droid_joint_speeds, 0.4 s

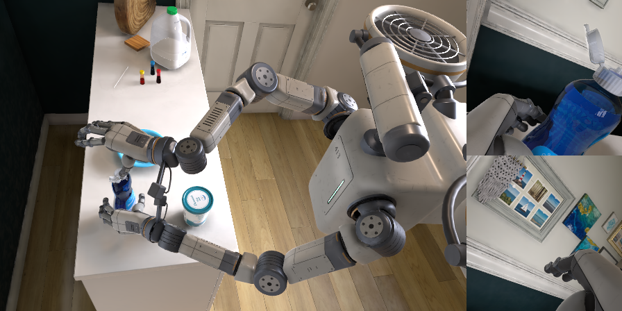R joints 110 -1 -112 64 -139 76 -83, 661 -1 362, 59 -20 -79, 74 -26 62, 96, tips 15 -13 122, 21 104 125, 4 108 124, -12 108 121, -28 105 102. L joints 41 6 -32 56 54 -25 41, 638 -41 113, 22 -87 -45, -97 -25 0, 85, tips 15 2 125, 21 -96 125, 4 -99 125, -12 -98 122, -28 -96 106. Torso joints 708. Camera 491 500 1013, -16 -62 -77, -99 5 16

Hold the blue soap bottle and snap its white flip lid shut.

[0.00, 0.00, 0.00, 0.00, 0.00, 0.00, 0.00, 0.00, 0.000, 0.000, 0.000, 0.000, 0.000, 0.000, 0.000, 0.000, 0.000, 0.000, 0.000, 0.000, 0.000, 0.000, 0.000, 0.03, -0.06, -0.01, -0.09, -0.01, 0.04, -0.02, 0.27, 0.000, -0.011, 0.000, 0.000, 0.005, 0.001, 0.000, 0.007, 0.002, 0.000, 0.000, 0.000, 0.000, 0.000, 0.000, 0.000]
